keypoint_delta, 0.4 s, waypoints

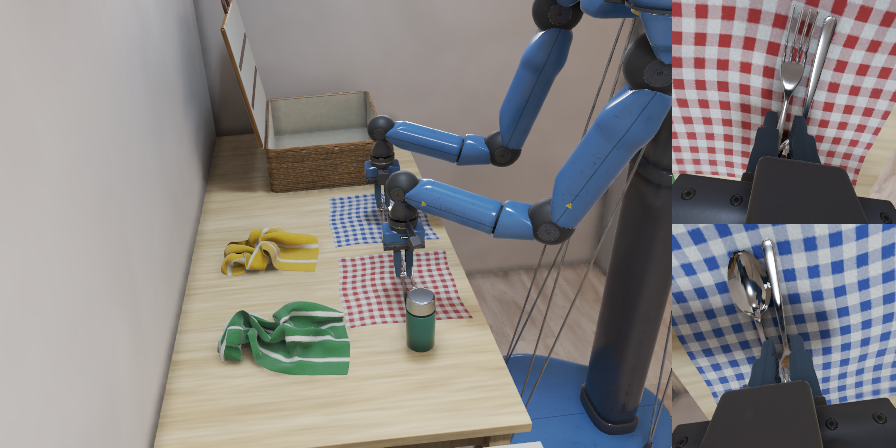R 82 875 1558, 0 100 0, -100 0 -3, 15. L 109 875 1222, 0 100 0, 100 0 3, 15. Base. Camera 926, -3 52 86, 100 6 0

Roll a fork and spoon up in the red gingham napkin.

R566479359522500504485502497 L552485460518501505480501499 B500500500
